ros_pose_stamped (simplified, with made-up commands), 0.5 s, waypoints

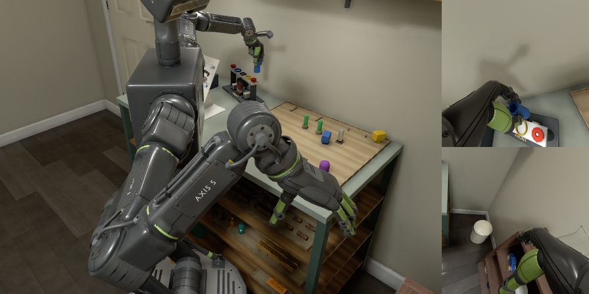R 315 -462 358, 0 0 -100, 100 0 0, 96, tips 15 -12 123, 21 106 124, 4 106 125, -13 107 122, -28 104 102. L 320 755 202, 2 0 -100, -42 -91 -1, 20, tips 15 -31 124, 24 -64 125, 5 -66 125, -10 -42 56, -22 -41 51. Base. Camera 174 -902 801, -2 84 -55, 100 1 -1
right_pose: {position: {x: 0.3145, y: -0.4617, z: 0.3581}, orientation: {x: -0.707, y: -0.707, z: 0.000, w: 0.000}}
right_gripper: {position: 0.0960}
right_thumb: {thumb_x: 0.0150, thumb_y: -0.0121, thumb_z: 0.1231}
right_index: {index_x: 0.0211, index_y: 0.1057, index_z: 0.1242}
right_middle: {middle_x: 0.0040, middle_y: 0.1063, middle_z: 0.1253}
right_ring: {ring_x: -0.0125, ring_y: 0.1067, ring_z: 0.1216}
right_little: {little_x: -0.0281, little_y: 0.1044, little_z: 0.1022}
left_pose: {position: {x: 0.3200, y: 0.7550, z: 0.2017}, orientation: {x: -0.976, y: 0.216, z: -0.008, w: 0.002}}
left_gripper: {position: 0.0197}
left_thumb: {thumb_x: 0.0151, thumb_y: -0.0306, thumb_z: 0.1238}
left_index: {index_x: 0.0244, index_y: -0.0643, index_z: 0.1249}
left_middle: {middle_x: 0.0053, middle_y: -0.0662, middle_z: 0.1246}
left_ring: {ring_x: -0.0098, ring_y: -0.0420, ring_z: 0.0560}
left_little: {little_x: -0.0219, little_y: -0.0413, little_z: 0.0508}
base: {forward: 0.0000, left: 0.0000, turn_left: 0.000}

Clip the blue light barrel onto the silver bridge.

right_pose: {position: {x: 0.3142, y: -0.4615, z: 0.3585}, orientation: {x: -0.707, y: -0.707, z: 0.000, w: 0.000}}
right_thumb: {thumb_x: 0.0149, thumb_y: -0.0120, thumb_z: 0.1231}
left_pose: {position: {x: 0.2321, y: 0.8506, z: 0.2183}, orientation: {x: -0.999, y: 0.044, z: -0.007, w: 0.002}}
left_gripper: {position: 0.0051}
left_thumb: {thumb_x: 0.0182, thumb_y: -0.0573, thumb_z: 0.1130}
left_index: {index_x: 0.0220, index_y: -0.0498, index_z: 0.1201}
left_middle: {middle_x: 0.0052, middle_y: -0.0525, middle_z: 0.1188}
left_ring: {ring_x: -0.0099, ring_y: -0.0418, ring_z: 0.0565}
left_little: {little_x: -0.0215, little_y: -0.0411, little_z: 0.0512}
base: {forward: -0.0001, left: -0.0001, turn_left: 0.000}
